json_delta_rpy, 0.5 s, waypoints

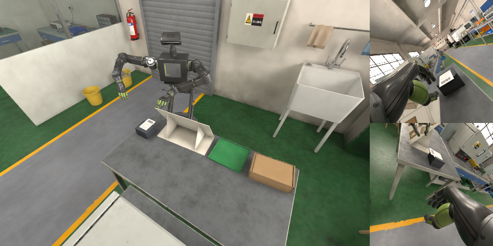R 380 -395 907, 0 1 -100, 81 58 1, 26, tips 15 26 124, 21 67 126, 4 67 125, -12 68 121, -27 70 109. L 540 -12 936, 61 -24 -76, -71 27 -65, 26, tips 15 -26 124, 24 -68 125, 6 -67 125, -10 -40 66, -21 -39 59. Base. Camera 1591 434 1825, -71 -16 -69, -19 98 -3

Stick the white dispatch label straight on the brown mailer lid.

{"right": {"position": {"x": 0.1, "y": -0.1, "z": -0.1}, "grip": 0.28, "thumb": {"thumb_x": 0.7, "thumb_y": 0.3, "thumb_z": 0.2}, "index": {"index_x": 0.0, "index_y": 0.2, "index_z": 0.0}, "middle": {"middle_x": 0.0, "middle_y": 0.2, "middle_z": 0.0}, "little": {"little_x": 0.0, "little_y": -0.2, "little_z": 0.0}}, "left": {"position": {"x": 36.3, "y": -29.8, "z": -46.2}, "rotation": {"roll": -7.7, "pitch": -18.6, "yaw": 1.3}, "thumb": {"thumb_x": -0.1, "thumb_y": -0.1, "thumb_z": 0.0}, "index": {"index_x": 0.3, "index_y": 0.5, "index_z": 0.2}, "middle": {"middle_x": 0.0, "middle_y": -0.4, "middle_z": 0.1}, "ring": {"ring_x": -0.1, "ring_y": 0.6, "ring_z": 0.3}, "little": {"little_x": 0.2, "little_y": 0.0, "little_z": -0.6}}, "base": {"forward": 0.1, "left": -0.3, "turn_left": 0.0}}
